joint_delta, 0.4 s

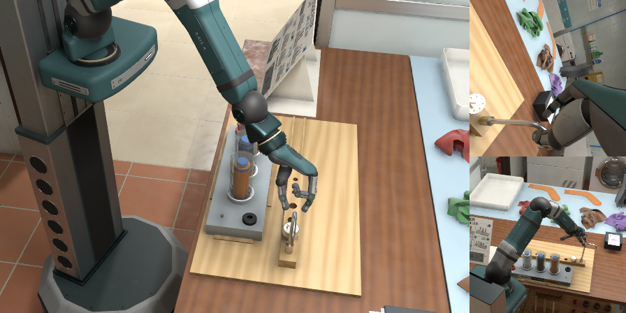R joints 14 43 98 -8 -40, 697 -169 203, 17 -44 -88, 96 29 4, 14, tips 15 26 124, 15 67 126, 6 43 74. Torso joints 776. Base. Camera 923 -1009 1096, -31 68 -66, 90 43 3

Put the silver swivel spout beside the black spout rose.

R499537498460499490t500506500i501491500 B500500500
